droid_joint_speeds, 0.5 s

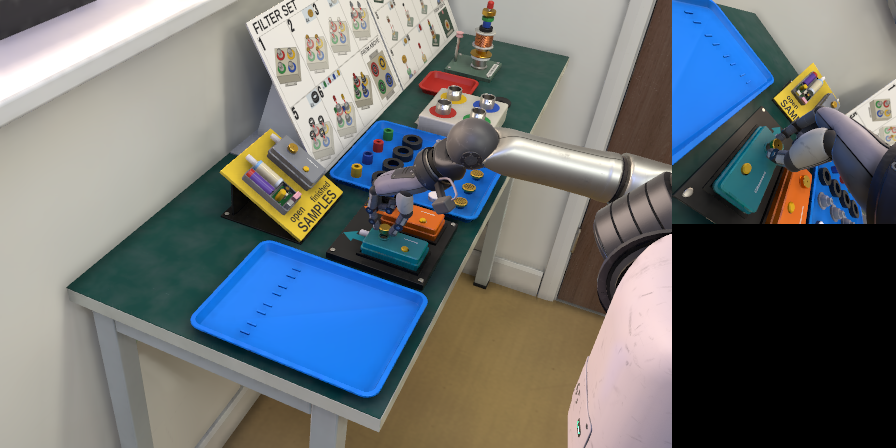R joints 129 124 52 124 -122 -60 19, 371 -407 60, 4 -1 -100, 98 -18 4, 6, tips 13 27 104, 13 53 106, 6 37 56, -8 35 49. Torso joints 729. Base. Camera 259 443 697, 17 -78 -60, -96 -26 6

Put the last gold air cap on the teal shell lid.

[0.00, -0.01, -0.04, -0.03, -0.01, 0.04, -0.02, 1.00, 0.000, 0.000, 0.000, 0.000, 0.000, 0.000, 0.000, 0.000, 0.000, 0.000, 0.000, 0.000, 0.000, 0.000, 0.000, 0.000]
